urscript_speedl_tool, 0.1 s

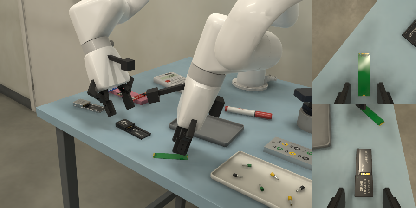R -87 374 830, 38 85 -36, -69 0 -73, 56. L 70 383 671, -26 97 1, 4 0 100, 40. Camera 433, 1 41 91, 100 -3 0

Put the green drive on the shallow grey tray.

speedl(in_tool([0.001, 0.000, -0.154, 0.00, 0.00, 0.00]), a=5) # right
rq_move(94) # right
speedl(in_tool([-0.002, -0.001, 0.051, 0.00, 0.00, 0.00]), a=5) # left
rq_move(140) # left
